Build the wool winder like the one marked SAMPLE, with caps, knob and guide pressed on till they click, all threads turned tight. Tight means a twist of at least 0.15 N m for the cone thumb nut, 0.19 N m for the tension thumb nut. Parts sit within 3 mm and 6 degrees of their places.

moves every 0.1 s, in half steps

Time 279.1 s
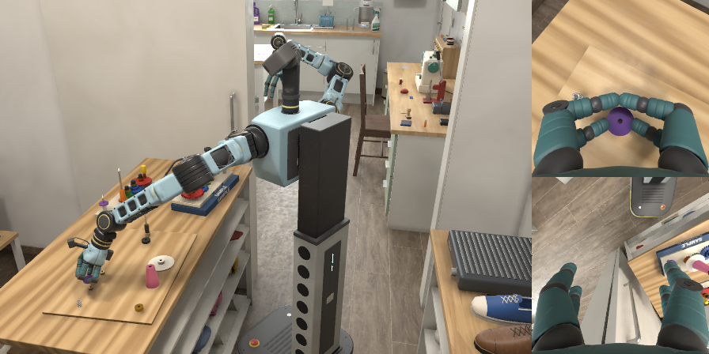C527 R510658768500600500433500425112t519434631i519566631m481566631r481434631e577639758 L353744542450585483467500594000t519505609i519492609m481479609r481521609e445657548

hold
L501490508500502500500
L499482519500504500500e508504496
L498466540500506500500
L494456562500508500500
L490450587500510500500
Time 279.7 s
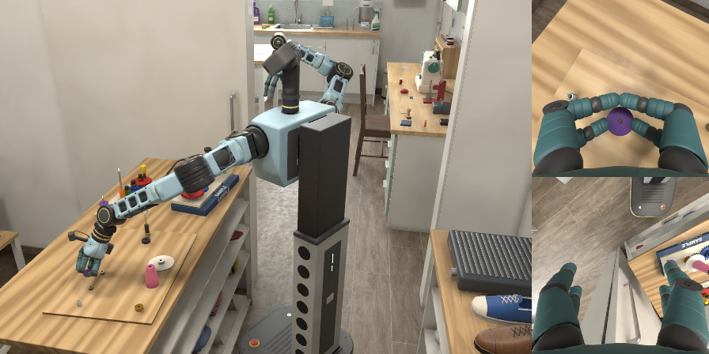C527 R510658768500600500433500425112t519434631i519566631m481566631r481434631e577639758 L352740548450585484470500595000t519505609i519492609m481479609r481521609e447657547

L487450605500514500500
L487458619500516500500t500500499
L486468627500516500500
L485474631500518500500
L484478633502518501500
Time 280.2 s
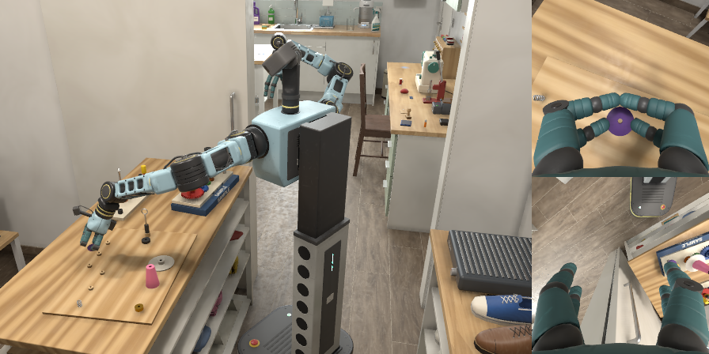C527 R510658769500600500433500425112t519434631i519566631m481566631r481434631e577639758 L349732572448585489480500598000t519506608i519493609m481479609r481521609e442657549

L484480633502518501500i500501499
L484480633502518501500t500499500
L486480634500518500500
L486480634500518500500
L487480632502516501500
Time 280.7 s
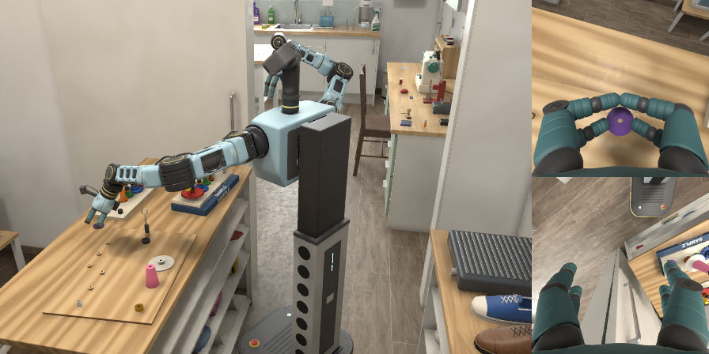C527 R510658768500600500433500425112t519434631i519566631m481566631r481434631e577639758 L345728600448585496493500600000t519506609i519492608m481479609r481521609e432661557

L487480632502516501500i500502499
L485480631502518501500t500498499
L484480633500518500500
L487482632500518500500
L487484632502518501500e446512580
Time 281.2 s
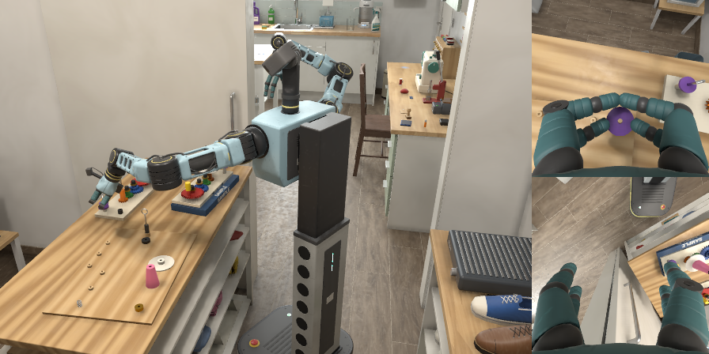C527 R510658769500600500433500425112t519434631i519566631m481566631r481434631e577639758 L341725628448585503505500600000t519505608i519493609m481479609r481521609e420666570

L488492628502518501500e451508583
L487500622500516503500t500499500e457510585
L489510609499514502500e465518584
L492518591500512500500e475516571
L494520565502508501500t500499499
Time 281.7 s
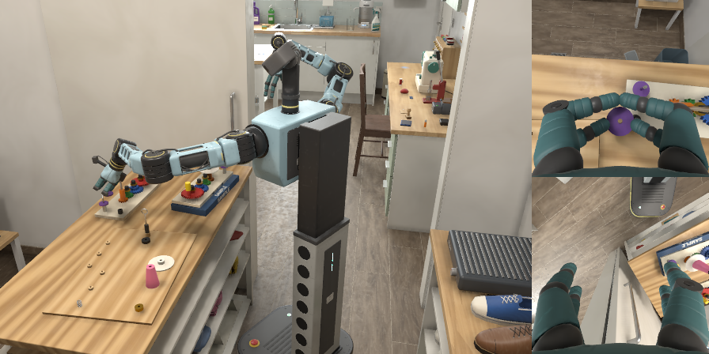C527 R510658769500600500433500425112t519434631i519566631m481566631r481434631e577639758 L338725653448585508516500599000t519505609i519492609m481479609r481521609e411668587

L498518540502506501500
L499508522
hold
hold
hold
hold
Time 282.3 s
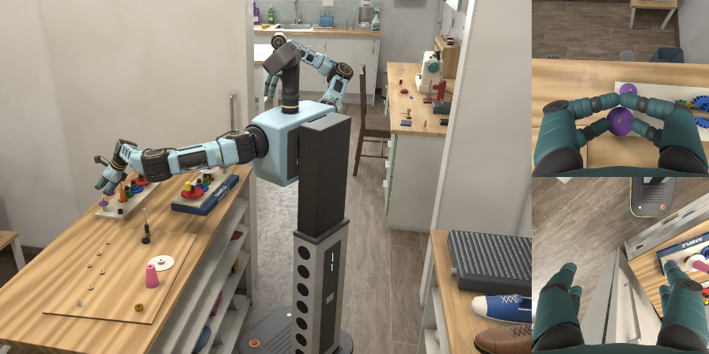C527 R510658769500600500433500425112t519434631i519566631m481566631r481434631e577639758 L337728659448585510519500598000t519505609i519492609m481479609r481521609e410670591

hold
hold
L502498497t500500499
hold
Li500501499
hold
Li500501499
Lt500499500
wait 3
Li500502499
Lt500498499
hold
hold
L501500498
L495500504
L487502508
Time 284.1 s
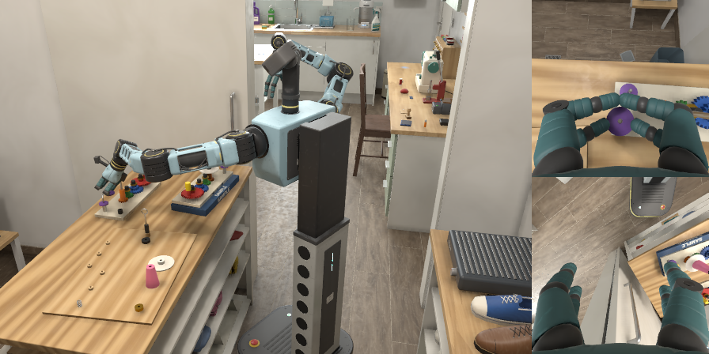C527 R510658769500600500433500425112t519434631i519566631m481566631r481434631e577639758 L337728659448585510519500598000t519505609i519493609m481479609r481521609e410670591

L475504517t500499500
L465506521
L461508526
L461508526t500499499
L470508520
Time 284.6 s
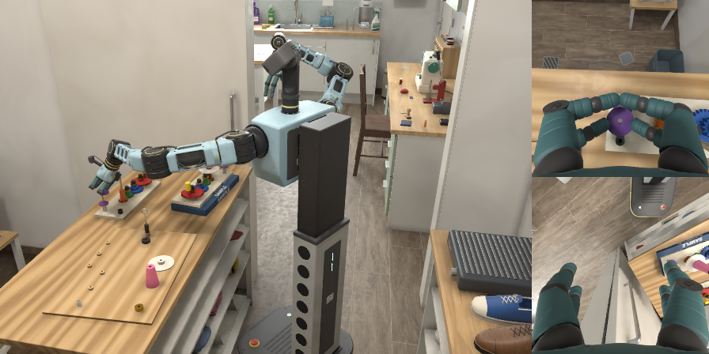C527 R510658769500600500433500425112t519434631i519566631m481566631r481434631e577639758 L329730664449585510519500598000t519505609i519492609m481479609r481521609e408671600

L481508513i500501499
L491508506
L497508500
L500510500
L501514498
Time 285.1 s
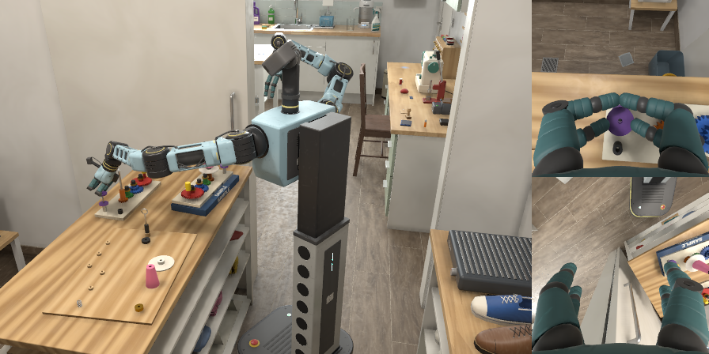C527 R510658769500600500433500425112t519434631i519566631m481566631r481434631e577639758 L327732665448585510519500598000t519505609i519492609m481479609r481521609e408672604

L501522498
L501532498i500502499
L501540498
L503542500
L503534500
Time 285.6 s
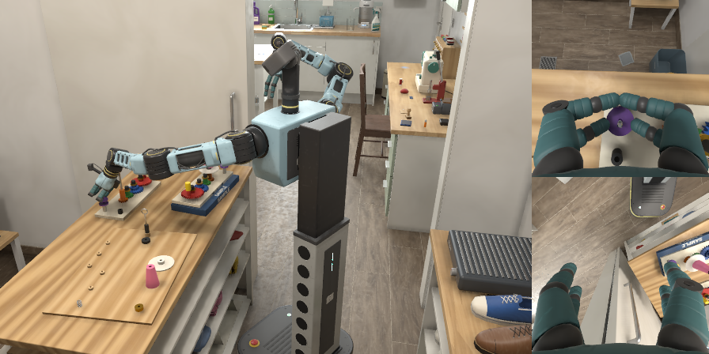C527 R510658769500600500433500425112t519434631i519566631m481566631r481434631e577639758 L327739665448585510519500598000t519505609i519492609m481479609r481521609e408675606

L504526498
L502514497
hold
hold
Lm500504499
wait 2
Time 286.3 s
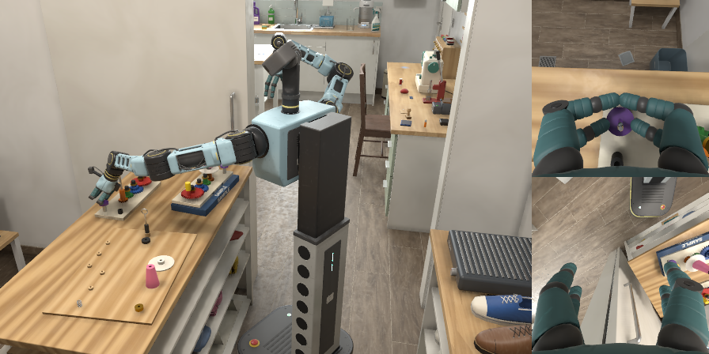C527 R510658769500600500433500425112t519434631i519566631m481566631r481434631e577639758 L327742665448585510519500598000t519505609i519492609m481479609r481521609e408676607

hold
hold
hold
hold
L501502498499502502500t500504501i500497501m500502500r500498500
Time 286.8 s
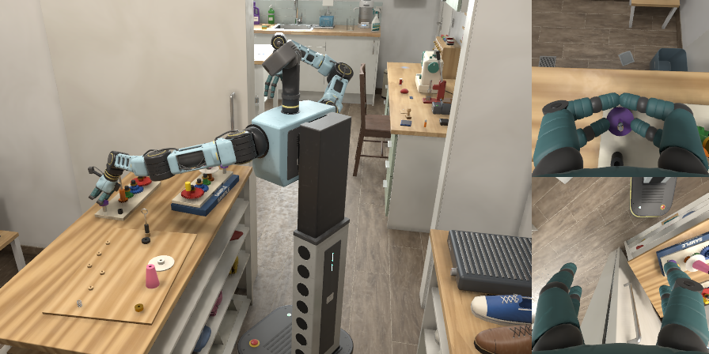C527 R510658769500600500433500425112t519434631i519566631m481566631r481434631e577639758 L327742665448585510519500598000t519505609i519492609m481479609r481521609e408676607

Lt500514503i500487503m500497502r500503502
L501502498500500500500t500521504i500480504m500493503r500507503
L501502498500500500500t500519503i500482503m500492503r500508503
L501500498t500511501m500493503r500508503
L501492498m500496501r500504501
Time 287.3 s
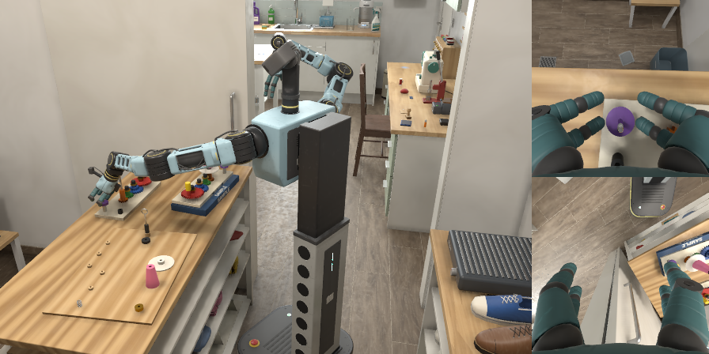C527 R510658769500600500433500425112t519434631i519566631m481566631r481434631e577639758 L327742665448585510519500598038t519527613i519473612m481472612r481528612e408676607

L501484498m500499500r500501500
L495472496
L490464493
L487454481
L489448467
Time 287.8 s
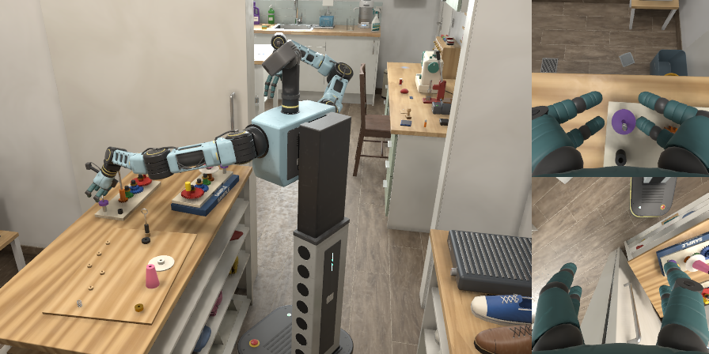C527 R510658769500600500433500425112t519434631i519566631m481566631r481434631e577639758 L325736663448585510519500598040t519528613i519472612m481472612r481528612e408674606

L497444453
L506444445
L510454450
L508466462
L504480478
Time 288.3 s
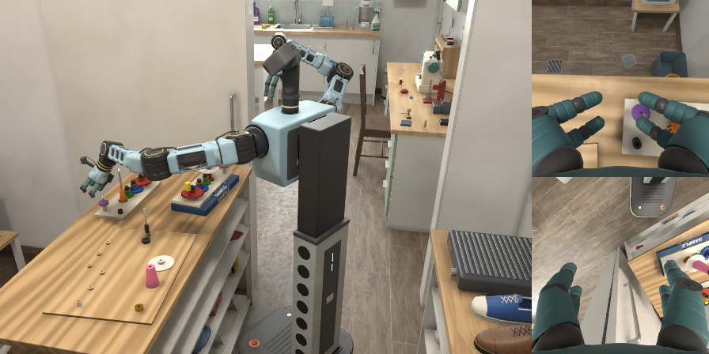C527 R510658768500600500433500425112t519434631i519566631m481566631r481434631e577639758 L326726654448585510519500598040t519528613i519472612m481472612r481528612e409670595

hold
hold
hold
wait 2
Lt500505506i500495506m500495506r500505506
Lt500517515i500483515m500483515r500517515
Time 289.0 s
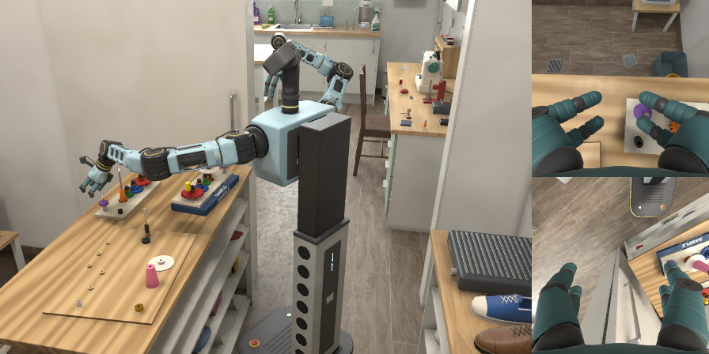C527 R510658769500600500433500425112t519434631i519566631m481566631r481434631e577639758 L326726653448585510519500598045t519530616i519470615m481470615r481530615e409670594

Lt500530518i500470518m500470518r500530518
Lt500529513i500471514m500471514r500529514
Lt500522505i500476506m500476506r500524506
Lt500511500
hold
